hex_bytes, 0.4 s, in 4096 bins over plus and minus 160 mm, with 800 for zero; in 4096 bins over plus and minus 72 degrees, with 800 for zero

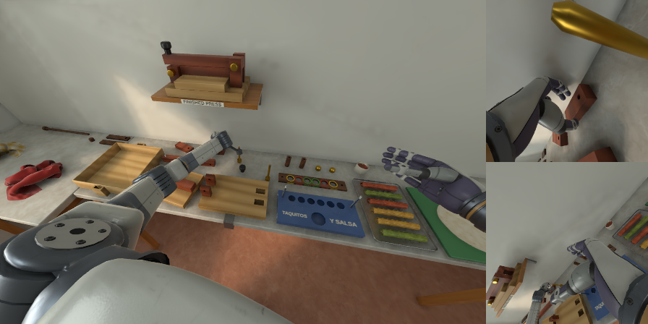R 351 267 274, -76 9 65, 65 26 72, 96, tips 15 -12 123, 21 106 124, 4 106 125, -13 107 122, -28 104 102. L -159 598 708, -54 81 21, -22 10 -97, 52, tips 15 -13 124, 24 -81 126, 6 -79 126, -10 -40 66, -21 -39 59. Base. Head 26 46. Camera 636, 0 71 70, 100 0 0

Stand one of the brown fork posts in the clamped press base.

8008008008008008000008008008008008008008008008008008008008008008008608118B18008008009027FE7928008008628007FB88D802800800800800800800800800800800800
